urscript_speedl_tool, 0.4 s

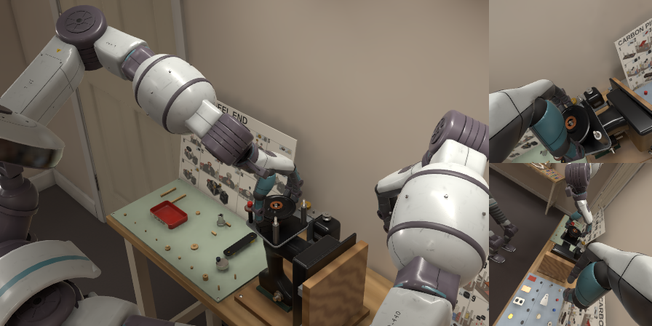R 267 781 898, 10 99 -14, -58 17 80, 4, tips 22 40 153, 24 76 155, 8 54 93. L 35 881 1136, 0 100 0, -72 0 -70, 85, tips 21 -4 154, 34 -109 155, 9 -108 155. Base. Camera 1948, -2 56 83, 100 4 0

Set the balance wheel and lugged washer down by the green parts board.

speedl(in_tool([0.000, 0.000, 0.000, 0.00, 0.00, 0.00]), a=5) # right
rq_move(246) # right
set_thumb([0.000, 0.000, 0.000]) # right
set_index([0.000, 0.000, 0.000]) # right
set_middle([0.000, 0.000, 0.000]) # right
speedl(in_tool([-0.002, 0.000, -0.090, 0.00, 0.00, 0.00]), a=5) # left
rq_move(105) # left
set_thumb([0.000, 0.000, 0.000]) # left
set_index([0.000, 0.000, 0.000]) # left
set_middle([0.000, 0.000, 0.000]) # left
set_base([0.000, 0.000, 0.000])
